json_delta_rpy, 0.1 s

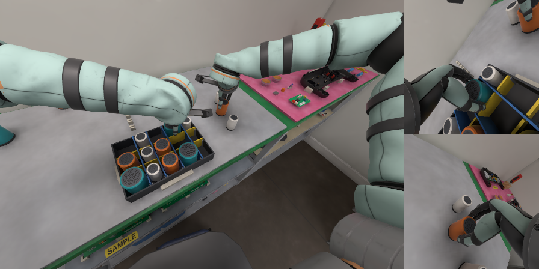R 597 -255 69, 0 0 -100, 71 -71 0, 41, tips 13 9 104, 18 62 105, 3 64 105. L 517 -45 75, -1 2 -100, -100 -8 0, 50, tips 11 -7 105, 18 -69 106, 3 -70 106. Base. Head -17 38. Camera 218 -27 413, 56 -23 -80, -28 -96 8

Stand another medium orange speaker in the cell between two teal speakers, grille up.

{"right": {"grip": 0.28, "thumb": {"thumb_x": 1.0, "thumb_y": 6.3, "thumb_z": -2.0}, "index": {"index_x": 0.0, "index_y": -4.5, "index_z": -1.3}, "middle": {"middle_x": 0.0, "middle_y": -1.7, "middle_z": -1.1}}, "left": {"grip": 0.65, "thumb": {"thumb_x": 0.2, "thumb_y": 1.1, "thumb_z": 0.0}, "index": {"index_x": 0.1, "index_y": -2.5, "index_z": 0.1}, "middle": {"middle_x": -0.1, "middle_y": -1.9, "middle_z": 0.1}}}
